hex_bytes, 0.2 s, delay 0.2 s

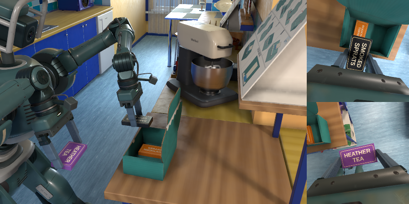R -221 471 693, 32 94 -7, -21 0 -98, 103. L -55 521 971, 19 98 -5, -26 0 -97, 56. Base. Camera 658, 0 42 91, 100 -1 0

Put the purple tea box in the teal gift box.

8008008008008008001818E694A91C7F27E58158C4800800800
